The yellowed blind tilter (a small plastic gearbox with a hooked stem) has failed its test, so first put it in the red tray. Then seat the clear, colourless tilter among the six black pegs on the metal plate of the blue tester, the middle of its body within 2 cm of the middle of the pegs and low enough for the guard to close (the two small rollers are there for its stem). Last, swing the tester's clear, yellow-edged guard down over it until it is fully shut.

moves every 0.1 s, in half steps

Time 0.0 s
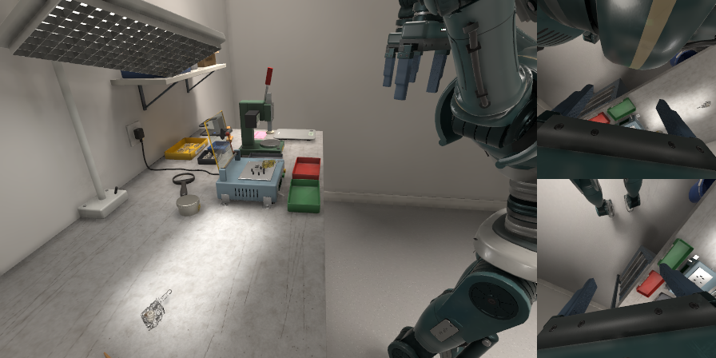C526 R594532460500600499419500441110e660488494 L577528398500600500419500442110e547483329

hold
hold
L495496505504496499500
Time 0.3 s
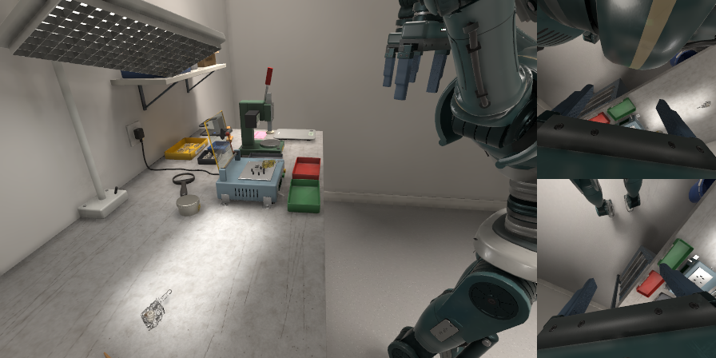C526 R594532460500600499419500441110e660488494 L577528398500600500419500442110e547483329

L485490510508488497500
L476482514513482494500
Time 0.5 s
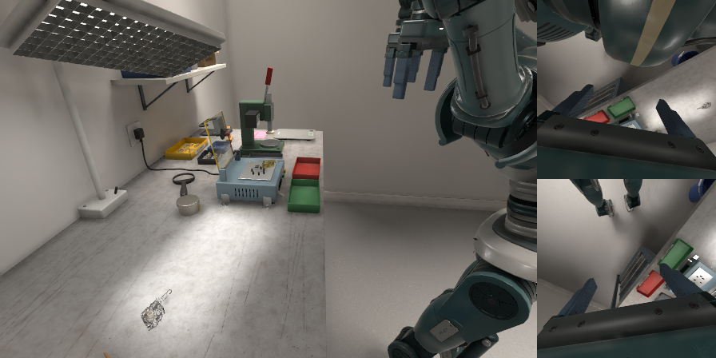C526 R594532460500600499419500441110e660488494 L576527399501600503421503438110e546484328

L466476517519476491500
L452472521523468489500e488538475
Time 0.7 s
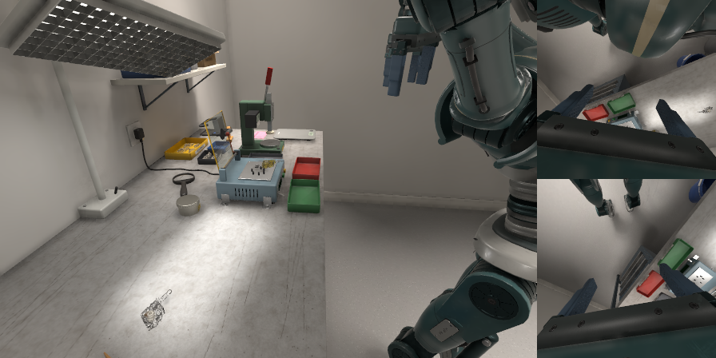C526 R594532460500600499419500441110e660488494 L572524401504599510427510432110e545488326

L440468521524462484500e486544474
L426466521527456480500e480556477
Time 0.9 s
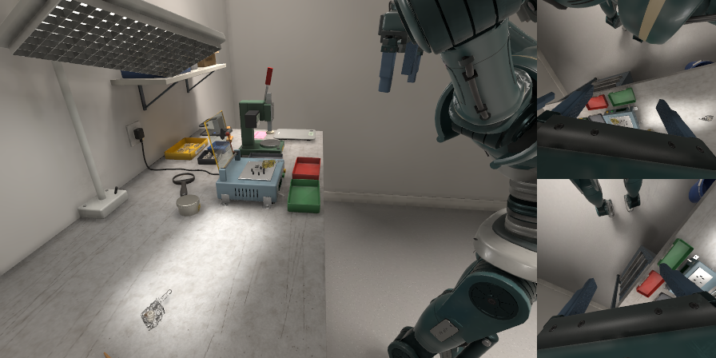C526 R594532460500600499419500441110e660488494 L566521403508598520439521424110e543492323

L412470519529450476500e475568481
L397476517528446472500e473576484
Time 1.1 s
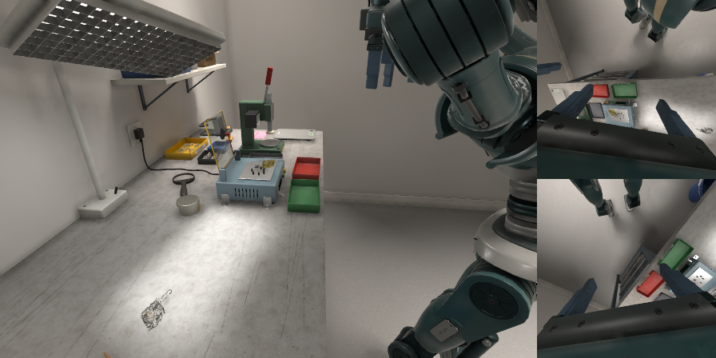C526 R594532460500600499419500441110e660488494 L556517405512594533456534417110e540500321

L387484514525444466500e471580492
L381500513521442463500e468582503
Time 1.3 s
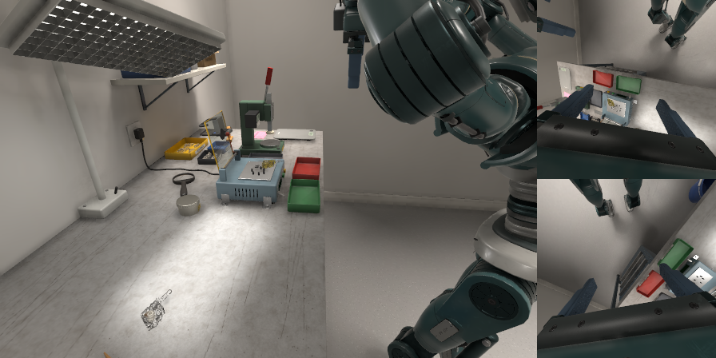C526 R594532460500600499419500441110e660488494 L544515407516588545479547414110e537509320

L375518518518442457500e464588515
L372540524513442452500e459594526
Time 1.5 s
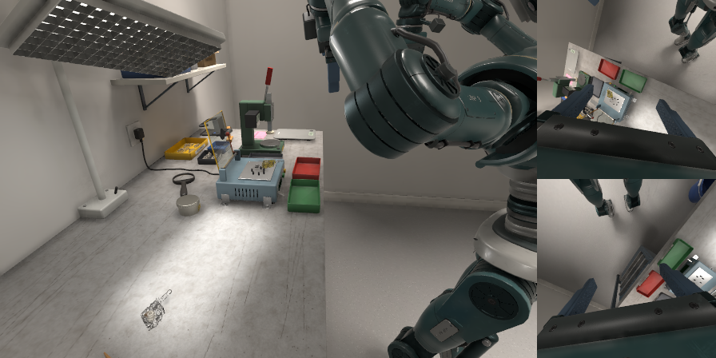C526 R594532460500600499419500441110e660488494 L531516409519582555506555416110e533518321

L376562534505444449500e463592540
L387580546499446448500e462586556
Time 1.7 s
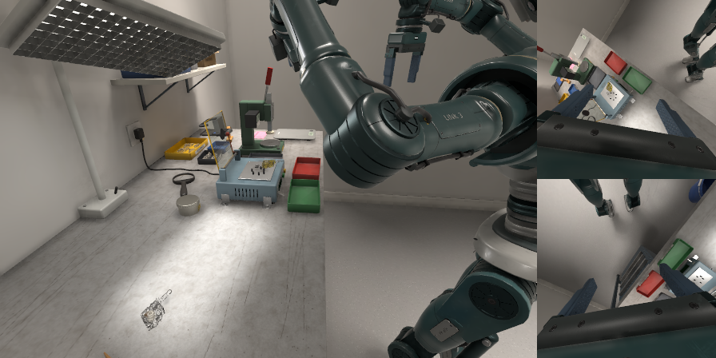C526 R594532460500600499419500441110e660487494 L517522412522576561534553422110e529528326

L404596562491450449500
L423606580483456452500
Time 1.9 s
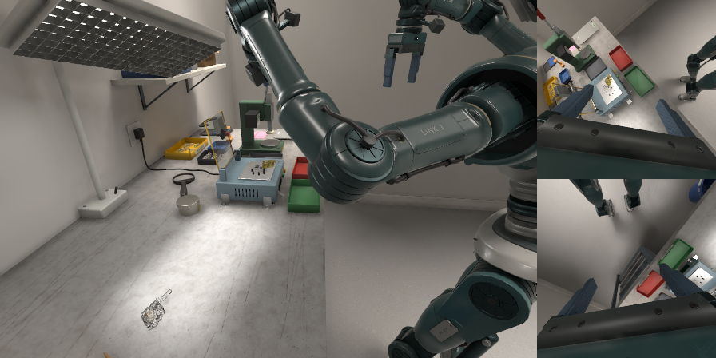C526 R594532460500600499419500441110e660488494 L506532418526573564557542429110e525537333

L441612593475462455500
L460614601470466460500e476542602
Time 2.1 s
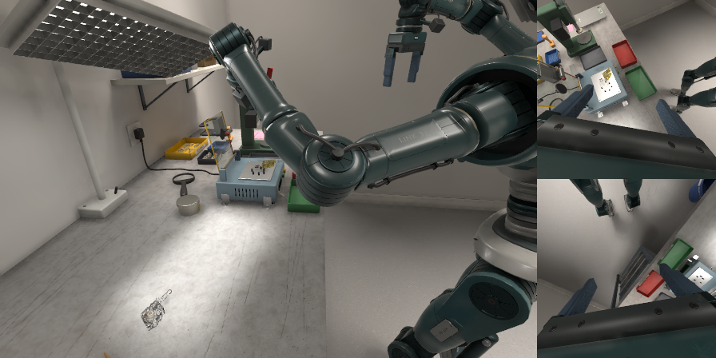C526 R594532460500600499419500441110e660488494 L499545428530573561573524436110e522544345

L481608604465468469500e482524602
L495600606460472477500e489514607
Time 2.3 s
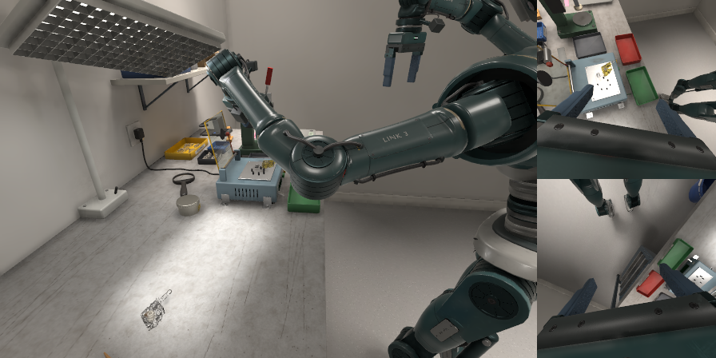C526 R594532460500600499419500441110e660487494 L496557440533576555582505443110e520547356

L507590602458474486500e494504610
L511576593459476496500e501496603
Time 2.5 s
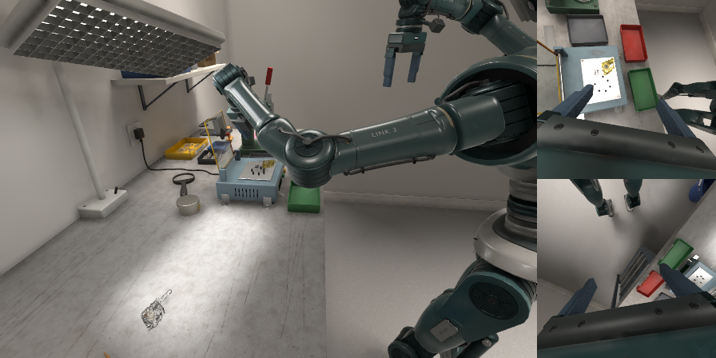C526 R594532460500600499419500441110e660488494 L497567451534582546587491452110e519548368

L512560581460478504500e506486600
L512546571463478509500e509478594
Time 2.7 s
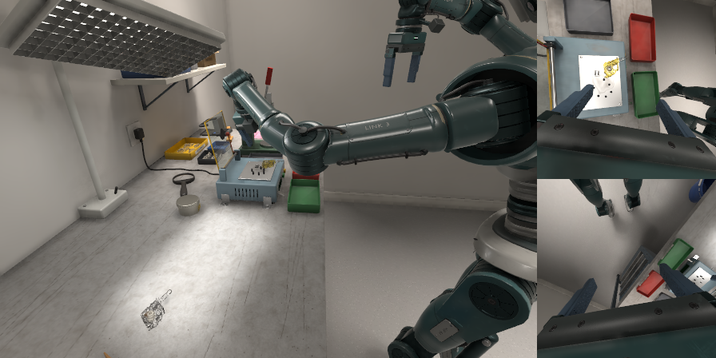C526 R594532460500600499419500441110e660488494 L498574460530589535591485461110e520546380

L509534561466480515500e514474585
L503522552470480518500e517472574
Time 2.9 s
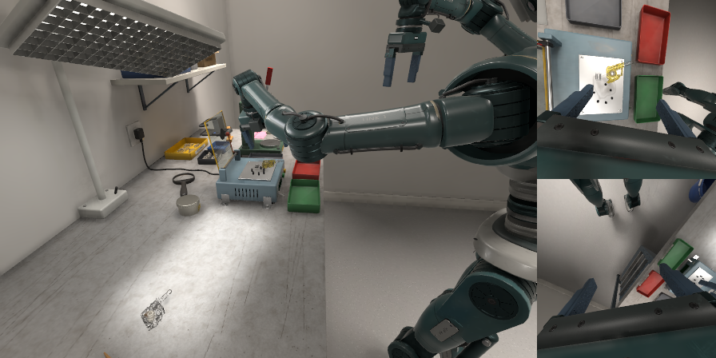C526 R594532460500600499419500441110e660488494 L499578467523594525594485470110e521544389

L500512542475482520500e518470566
L499504535479484519500
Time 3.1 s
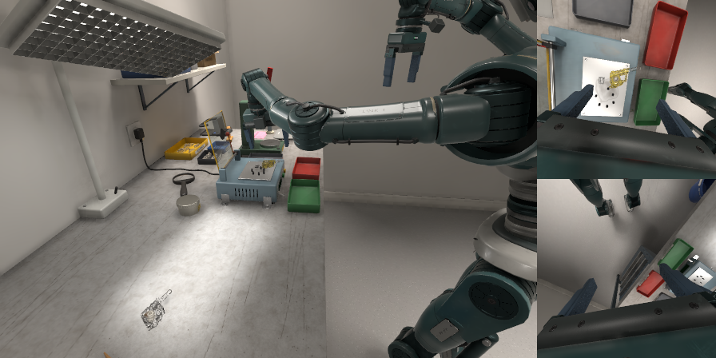C526 R594532460500600499419500441110e660487494 L499579472515597517597489478110e523540396

L498498527484486518500
L497494519488490516500
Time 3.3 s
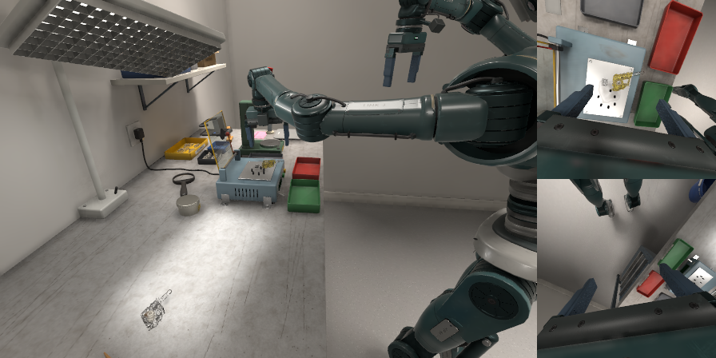C526 R594532460500600499419500441110e660488494 L499579475508599511598494483110e525538402

L496494513492492511500
L497496508495496509500
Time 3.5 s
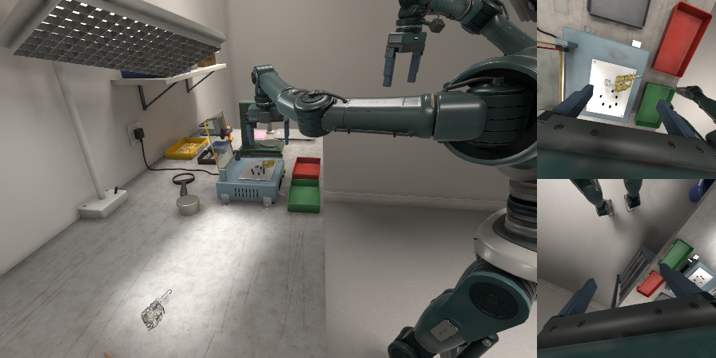C526 R594532460500600499419500441110e660488494 L499579476503600508599498487110e527537404

hold
hold
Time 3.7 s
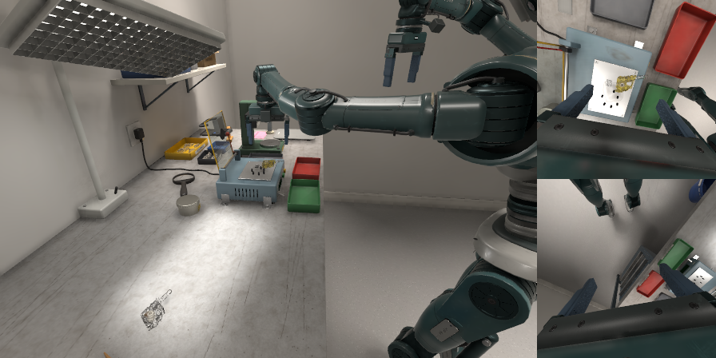C526 R594532460500600499419500441110e660488494 L499579477501600507599500487110e527536405

hold
L498506500500500500460
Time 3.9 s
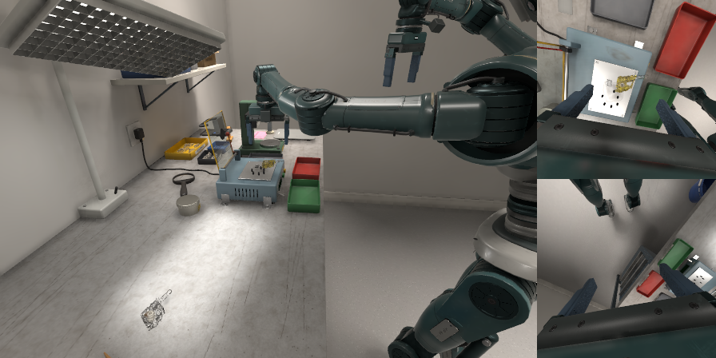C526 R594532460500600499419500441110e660488494 L499579477501600507599500487110e527536405

L498514500500502500460
L498526500500504500460
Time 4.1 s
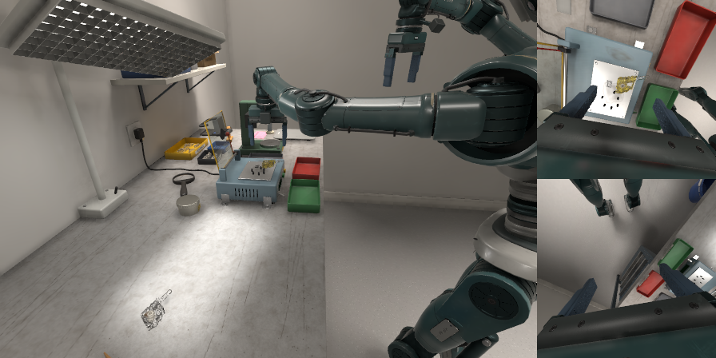C526 R594532460500600499419500441110e660488494 L498581477501600507599500486093e527537405

L496536501500504500460
L496540501500504500463
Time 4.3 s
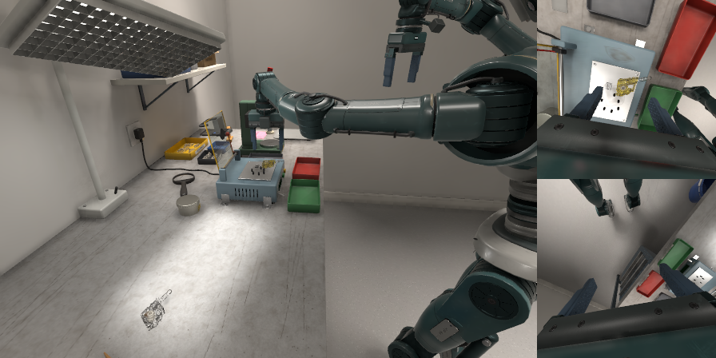C526 R594532460500600499419500441110e660488494 L498585477501600507599500485075e527538405

L496542503500504500500
L496544501
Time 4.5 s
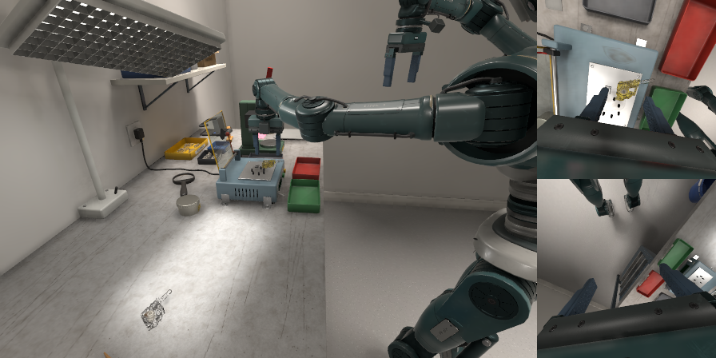C526 R594532460500600499419500441110e660488494 L497590477501600507599500483057e528540405

L498542500500502500500
L500536502
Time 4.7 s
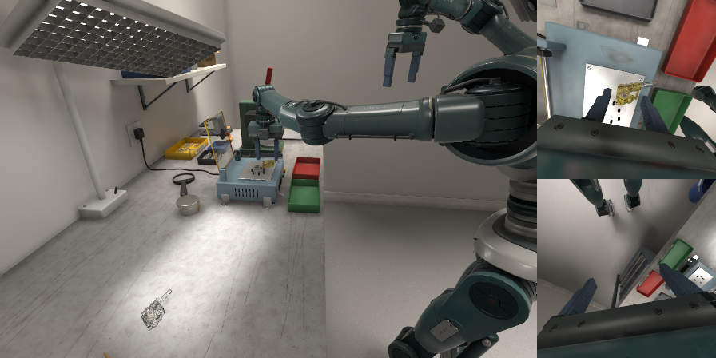C526 R594532460500600499419500441110e660488494 L497594477501600506598500482052e528542405

L500526502
L500516500
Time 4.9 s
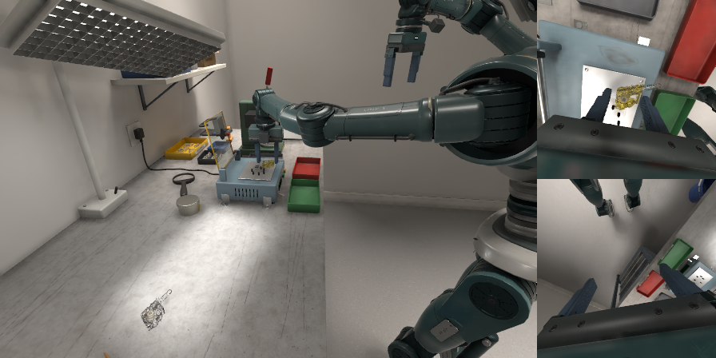C526 R594532460500600499419500441110e660488494 L497596477501600506598500482052e528544406

L500508500
L500504500
